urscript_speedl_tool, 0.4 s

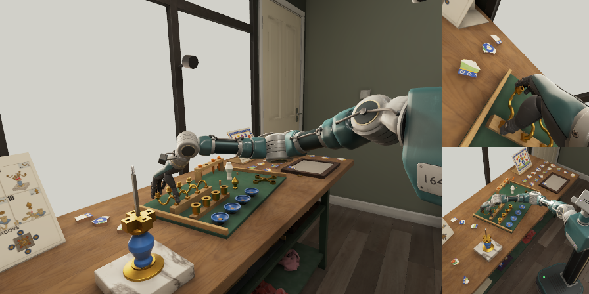R -214 335 826, 0 100 0, -87 0 49, 96, tips 15 -9 124, 22 102 125, 3 104 125, -13 96 121, -28 97 106. Base. Camera 399, -1 19 98, 100 4 0

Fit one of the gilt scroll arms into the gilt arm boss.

speedl(in_tool([0.000, -0.006, -0.011, -0.14, -0.03, -0.02]), a=5)
rq_move(36)
set_thumb([0.000, 0.000, 0.000])
set_index([0.000, 0.000, 0.000])
set_middle([0.000, 0.000, 0.000])
set_ring([0.000, 0.000, 0.000])
set_little([0.000, 0.000, 0.000])
set_base([0.000, 0.000, 0.000])
